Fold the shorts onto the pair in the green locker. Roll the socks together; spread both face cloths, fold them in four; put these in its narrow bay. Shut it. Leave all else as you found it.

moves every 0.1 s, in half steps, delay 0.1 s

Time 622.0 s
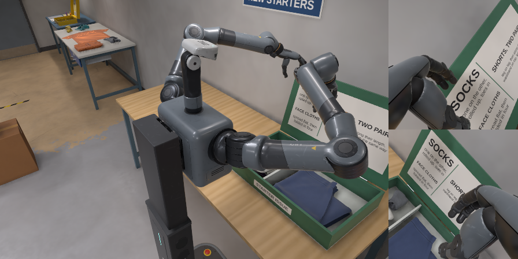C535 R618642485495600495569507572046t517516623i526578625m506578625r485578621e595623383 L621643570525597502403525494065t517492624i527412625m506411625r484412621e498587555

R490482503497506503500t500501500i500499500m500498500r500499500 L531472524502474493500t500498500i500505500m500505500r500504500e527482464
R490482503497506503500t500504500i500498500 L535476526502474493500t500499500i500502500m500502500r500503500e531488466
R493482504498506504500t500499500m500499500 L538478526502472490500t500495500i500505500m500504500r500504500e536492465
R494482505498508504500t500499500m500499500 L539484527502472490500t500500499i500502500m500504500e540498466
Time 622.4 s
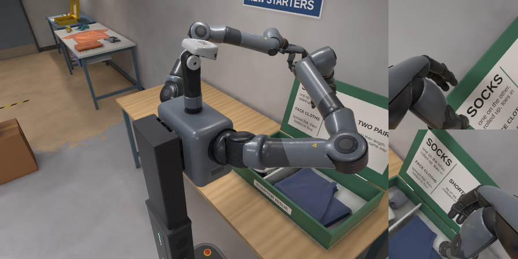C535 R616638485493600493572510569041t517518624i526576625m506577625r485577621e596621386 L628637575529595508408530476054t517487624i527418625m506415625r484416621e505584548

R494484505497508503500t500499500r500498500 L542488528501474492500t500496500i500504500m500502500r500503500e545506470
R494482508497508503500t500505500i500498500m500499500 L547494528502476493500t500503500i500499500m500502500e549520480
R493482511495508504500t500502500m500498500r500497499 L550502531503476495500r500501500e550536494
R493482511495510504500t500504500i500497500 L554508533503478495500i500499500e552550503
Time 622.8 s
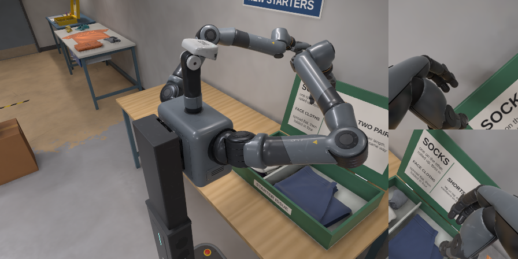C535 R614634487490599491576513564038t517520624i526574625m506575625r485575621e597620391 L638636581531594515415535460051t517486624i527419625m506418625r484419621e514589544

R493484511495510504500t501508499i500495499m500496499 L552514534503478495500e553558507
R495488510498510504500t500501500i500499500m500499500 L542530528502484496500e543554508
R497492505498508504500t500498500i500501500 L527542519503490497500e531544508
R498494501498504501500 L513538510e516530510
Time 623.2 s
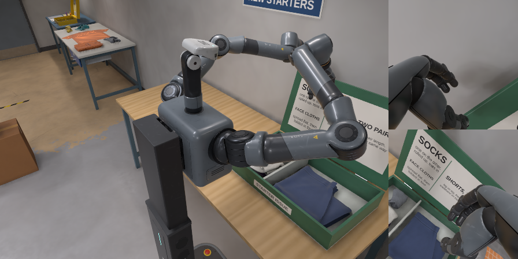C535 R613632489486599490580517558033t517523623i526572625m506573624r485574621e598618395 L647642587531593520422537450052t517487624i527419625m506419625r484419621e524600546

R497496500 L505528503502498499500e506520510
Ri500501500 L501516502e499512511
L498512501e498508510
hold
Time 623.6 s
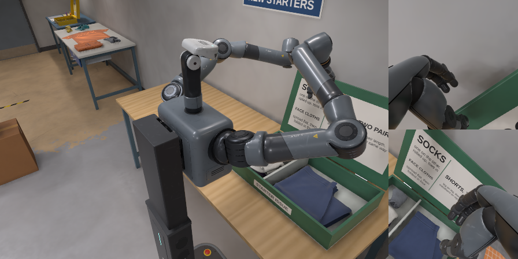C535 R613631489486599490580517558036t517521623i526573625m506573625r485574621e599618396 L648646588531593521422538450052t517487624i527419625m506419625r484419621e524603548

hold
hold
hold
L499506498t500499500i500501500m500501500r500501500
L497512497t500498500i500502500m500503500r500502500e496506511
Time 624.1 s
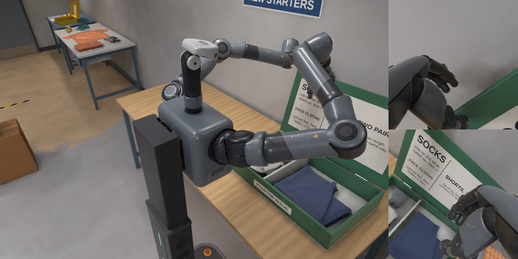C535 R613631489486599490580517558036t517521623i526573625m506573625r485574621e599618396 L648647588532593521422538450052t517487624i527419625m506419625r484419621e524603548

L496518498t500495500i500503500m500501500r500502500e494510515
L497522500497500500500t500498500m500502500r500502500e496512514
L499522498t500495500i500503500m500502500r500502500e496510511
L497524497t501488498i499507499m500505499r500505500e495510512
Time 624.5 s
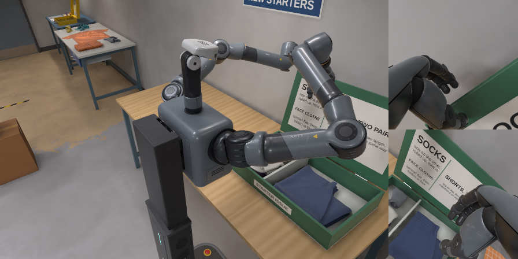C535 R613631489486599490580517558036t517521623i526573625m506573625r485574621e599618396 L647651587531593520422537449046t517484624i526422625m506422625r485421621e523606551

L497524497t500497500i500504500m500504500e496512514
L496520498t500493499i500505499r500504500e495512512
L496516498t499502501i500500501
L497512500t500499500i500501500r500502500
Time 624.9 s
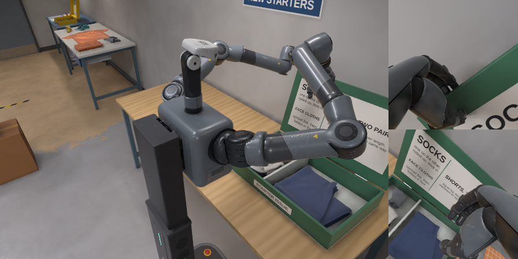C535 R613631489486599490580517558036t517521623i526573625m506573625r485574621e599618396 L647656587531593520422537449033t517476623i526428624m506425625r485426621e523608553

L500506500t500495499i500504499m500503499
L500504500t500502500i500501500m500502500
hold
Li500498501
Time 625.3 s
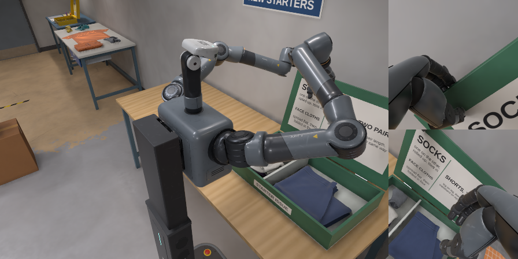C535 R613631489486599490580517558036t517521623i526573625m506573625r485574621e599618396 L647657587532593520422537449033t517477623i526429625m506427624r485427621e523608553

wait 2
Lt500496500i500504500m500505500r500504500
Li500503500m500501500
L499500498t500499500i500503500m500502500r500502500
Lt500499500i500502500m500501500r500501500
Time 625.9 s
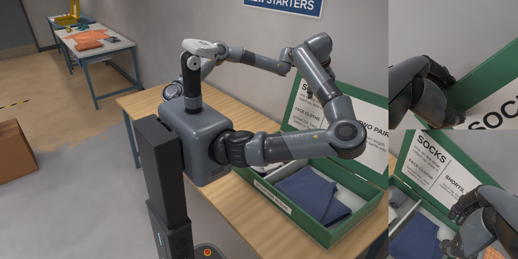C535 R613631489486599490580517558036t517521623i526573625m506573625r485574621e599618396 L647657587532593520422537449029t517476623i526431625m506430625r485431621e523608553

Lt500495499i500504499m500503499r500505500
Lt500496500i500504500m500505500
hold
Lt500498500m500503500
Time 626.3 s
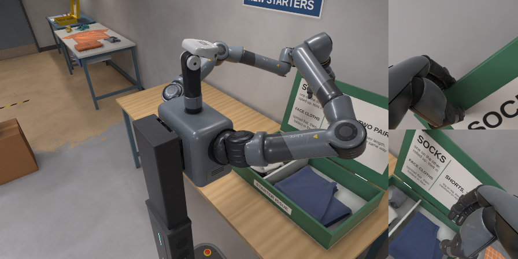C535 R613631489486599490580517558036t517521623i526573625m506573625r485574621e599618396 L647657587532593520422537449022t517472623i525435625m506434624r486435621e522608554

Lt500497499i500503499m500500499
Lt500500501i500501500m500501500
Lt500500501i500502499
Lt500495499i500503499m500502500
Lt500496500i500503500m500503500r500504500
Li500499501m500501500r500506500
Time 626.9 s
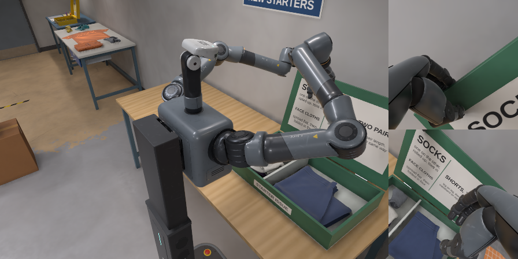C535 R613631489486599490580517558036t517521623i526573625m506573625r485574621e599618396 L647657587532593520422537449016t517469623i525439624m506436624r486436621e522608554

Lt501494499i500501500
Lt501489497i500505498m500501499r500502499
Lt501488496i499506498m500502499r500503499
Lt501488496i499507498m500503499
Lr500503499
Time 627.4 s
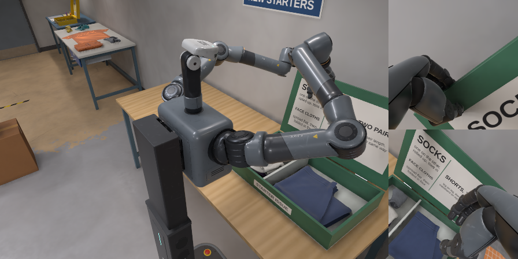C535 R613631489486599490580517558036t517521623i526573625m506573625r485574621e599618396 L646657587531593520422537449011t517467623i525440624m506439623r486439621e522608554

hold
Lr500503499
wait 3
L497498500
L492498496503500500500e489500512
L486496493e480498517
L480494488e476494518
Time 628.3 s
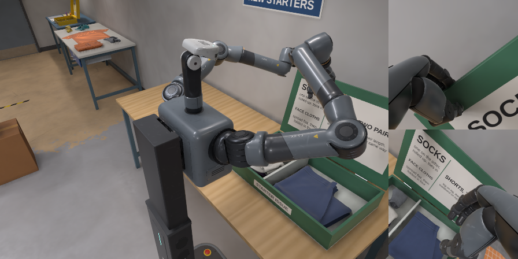C535 R614631489486599490580517558036t517521623i526573625m506573625r485574621e599618396 L645657586531593520422537450011t517466623i525440624m506439624r486439621e521608555

L473494484e473486515
L469492482
R497498500 L468494480
L465494480
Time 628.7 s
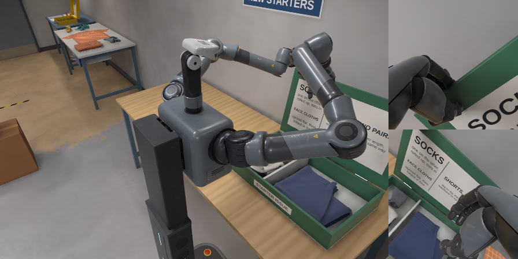C535 R613631489486599490580517558036t517521623i526573625m506573625r485574621e599618396 L640655582531593521422537450009t517465622i525440624m506439624r486439621e515605558

L463496478498500501500
L462496477
L461498475t501492498m500503499r500504498
L459498477e467482507
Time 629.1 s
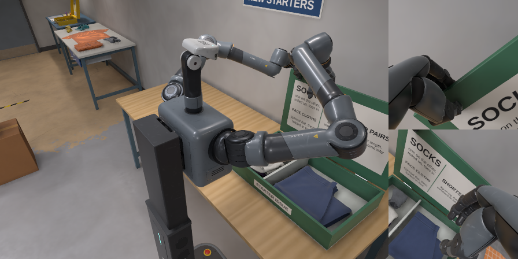C535 R613631489486599490580517558036t517521623i526573625m506573625r485574621e599618396 L632655577531593520422537450008t517464622i525440624m506439624r486439621e508601561

L459500477e467482507
L461502475e468486509
L463502478500500500500e471492509
L468504480e474494506
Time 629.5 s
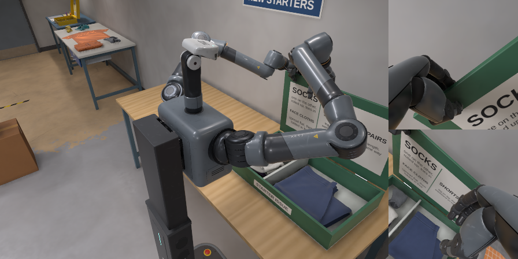C535 R613631489486599490580517558036t517521623i526573625m506573625r485574621e599618396 L624655572531593520422537450008t517464622i525441624m506440623r486440620e501598563

L474504485i500506499r500502500
L480504488
L488502495t501492498i500506498
Lm500503500r500503499
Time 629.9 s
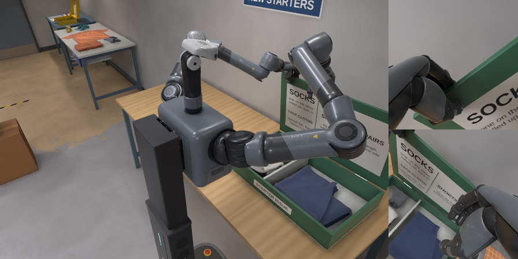C535 R613631489486599490580517558036t517521623i526573625m506573625r485574621e599618396 L620655570531593520422537450007t517464623i525442624m506440623r486440621e498598564

Lt501491498
hold
L498502501
R503500503 L493504498
R504500505498502501500 L488504495
R506500510 L481506490499500498500
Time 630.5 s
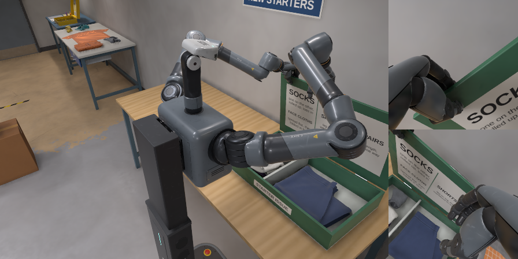C535 R614631489486599490580517558036t517521623i526573625m506573625r485574621e599618396 L619655569531593520422537450007t517464623i525442624m506441624r486441621e497598564

R509498514 L476508487
R514498517498500501500 L473508484
R518500519 L472510482500498500500
R519500523498502504500 L468512480e480496504
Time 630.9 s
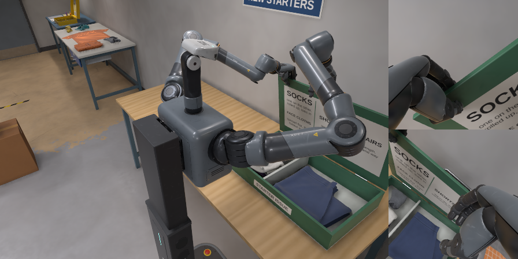C535 R616631491485598489580519557036t517521623i526573625m506573625r485574621e600618401 L614656566532593520422537450007t517464623i525442624m506441624r486441621e492598566

R521500524 L465514477500500500500e477496504
R525502526498502501500 L463516478502500499500t500490497i500507498m500503498r500501500e477500507
R526506528498500501500 L463516478e478502508
R526508528497500503500 L466518479e478502508
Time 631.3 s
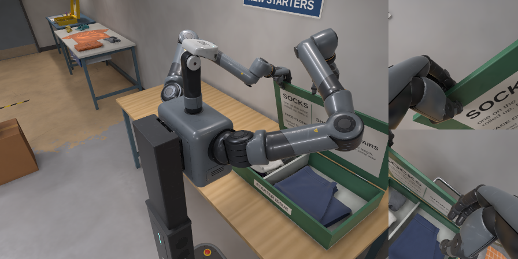C535 R621631497483598488580521556036t517521623i526573625m506573625r485574621e601618407 L606659561533592521423539450006t517464623i524442624m506442624r486441621e487598567

R526510528497502503500 L466518479500500500500e480506507
R525512529 L465520480502500499500e480506507
R525514529500502503500 L468520480
R525514526500502503500 L469520482
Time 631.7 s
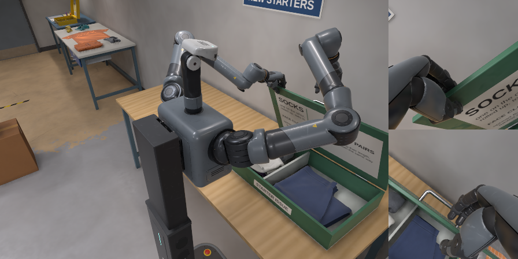C535 R626633502480597486580524555036t517521623i526573625m506573625r485574621e602619414 L598662556534592522423540450006t517465623i524443624m506442623r486441621e483599569

R525516523497502503500 L470520483500500500500
R521516522 L476520487
R518514521498502501500 L480518488502500499500
R515514518 L482516491
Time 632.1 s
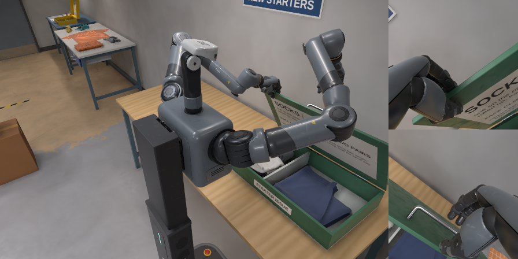C535 R631636507478596485580526553036t517521623i526573625m506573625r485574621e603620420 L593665552534591522423541450006t517465623i524443624m506442623r486442621e481601570

R514512514 L486514493
R512508511500500503500 L490510495
R508506509 L493508498
R504504505500500500500
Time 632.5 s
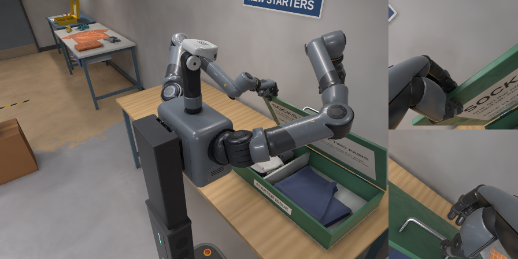C535 R633638510476596485580528553036t517521623i526573625m506573625r485574621e603621423 L589668550535591522423541451006t517465624i524443624m506442623r486442621e480601571

R501502502
Lt500488496i500505499m500501501r500501500
hold
hold
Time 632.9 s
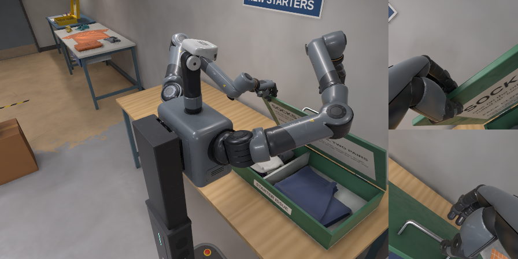C535 R634638510477596485580528553036t517521623i526573625m506573625r485574621e603621423 L589668550534591522423541451006t517465623i524443624m506442624r486442621e480602571

hold
R503500503
hold
R501502504
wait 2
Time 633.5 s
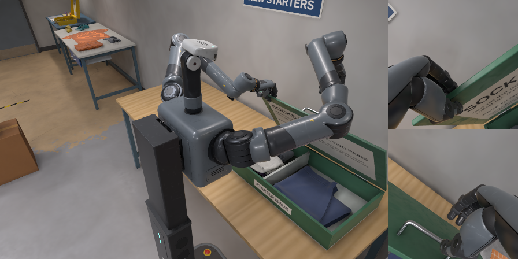C535 R634638510477596485580528553036t517521623i526573625m506573625r485574621e603621423 L589668550534591522423541451006t517465623i524443624m506442624r486442621e480602571

hold
R501510502
R503520503
R504530502m500499500
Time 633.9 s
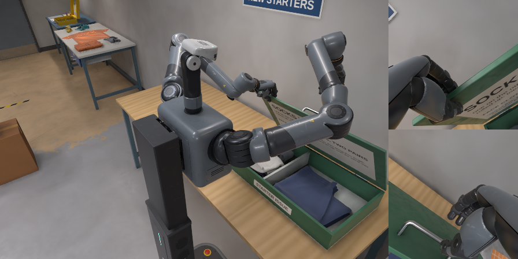C535 R634640510477596485580527553036t517521623i526573625m506573625r485574621e603622423 L589668550534591522423541451006t517465623i524443624m506442624r486442621e480602571

R504534502
R503536503
R503538503r500499500
R503536503i500499500
